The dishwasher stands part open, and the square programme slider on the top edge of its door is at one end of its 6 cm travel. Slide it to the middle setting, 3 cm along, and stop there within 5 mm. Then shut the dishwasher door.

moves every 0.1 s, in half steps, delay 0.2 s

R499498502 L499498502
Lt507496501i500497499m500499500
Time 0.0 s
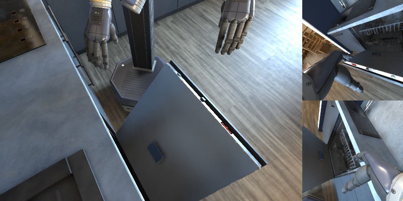C561 R461601360500600500478500403096t515488623i521606624m504606625r487607622l472604602e477602440 L551589363500600500523500597096t515512623i521394624m504394625r487393622l472396602e585595431

Lt537473501i501491496m500491499r500496499
Lt557443487i503475486m500478495r498487495l497496497
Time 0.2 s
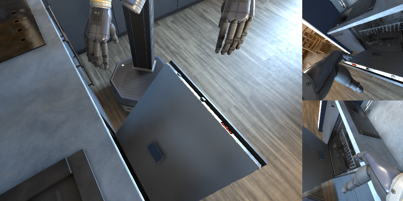C561 R461601360500600500478500403096t515488623i521606624m504606625r487607622l472604602e477602440 L551589363500600500523500597096t517511623i521394624m504394625r487393622l472396602e585595431

Lt548419466i505470479m500462483r496472485l494491493
Lt508415454i504473478m500466480r496470480l490484486
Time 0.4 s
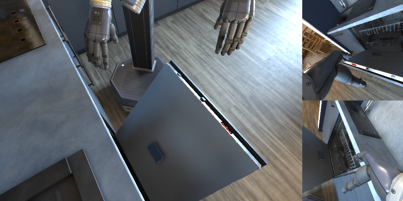C561 R461601360500600500478500403096t515488623i521606624m504606625r487607622l472604602e477602440 L551589363500600500523500597088t554486623i522384620m504383624r487388620l471395602e585595431

Lt485441465i503485485m500479484l491484485
Lt481470480i501495495r499491492l495493493
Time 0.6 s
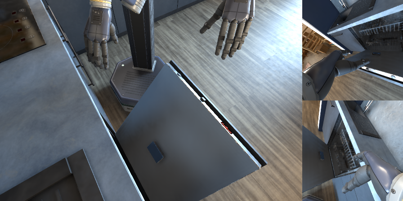C561 R461601360500600500478500403096t515488623i521606624m504606625r487607622l472604602e477602440 L551589363500600500523500597053t578428594i525365606m504355610r484366608l466388597e585595431

Lt489490494i501497497m501500500l498498497
Lt497503506i501506506m501530519r500512510l499502501
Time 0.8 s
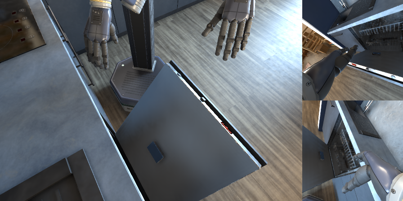C561 R461601360500600500478500403096t515488623i521606624m504606625r487607622l472604602e477602440 L551589363500600500523500597031t562400576i526360602m504348604r483358600l462380589e585595431

Lt492511514i502515512m501585515r503557522l502526513
Lt484518517i503520515m501604472r506597495l511566504
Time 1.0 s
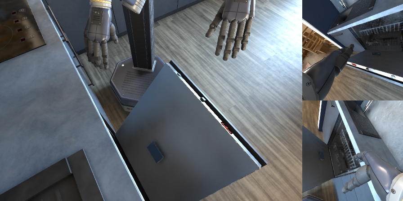C561 R461601360500600500478500403096t515488623i521606624m504606625r487607622l472604602e477602440 L551589363500600500523500597026t559399577i527361602m505357611r483360603l462383592e585595431

Lt475519512i502522513m501573443r506585451l516576470
Lt483513507r503542440l511547450
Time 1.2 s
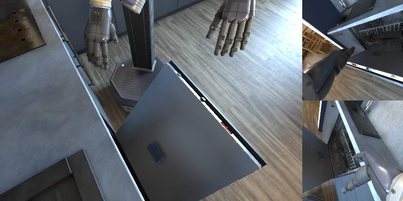C561 R461601360500600500478500403096t515488623i521606624m504606625r487607622l472604602e477602440 L551589363500600500523500597000t551409589i528375613m505436616r487420620l467416606e585595431

Lt491506503i499509504r501507464l506512462
Lt498502500m500500493l502499486
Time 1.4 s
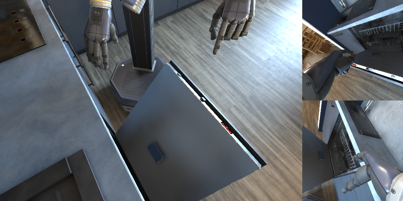C561 R461601360500600500478500403096t515488623i521606624m504606625r487607622l472604602e477602440 L551589363500600500523500597000t535420595i529387620m506461572r490463571l476464570e585595431

Lm500499495r500500497l501499496
L505508504497504500500t500501499
